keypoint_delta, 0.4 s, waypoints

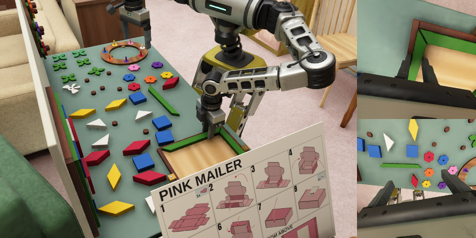R -153 480 1006, 0 100 0, -74 0 67, 110. L 108 702 742, -1 100 1, 45 1 -89, 27. Base. Camera 731, 0 65 76, 100 0 0

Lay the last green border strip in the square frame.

L503465508495501498504501502 B500500500
